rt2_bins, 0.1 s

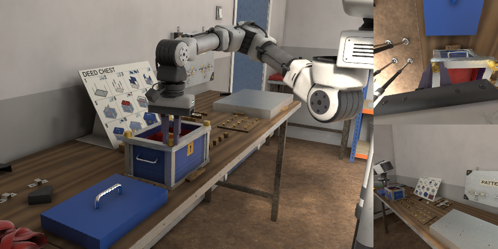R 607 198 143, 0 0 -100, 98 19 0, 18. Base. Camera 166 966 445, 44 -85 -28, -89 -46 2

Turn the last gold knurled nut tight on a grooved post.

0 128 128 128 128 128 128 188 128 128 128
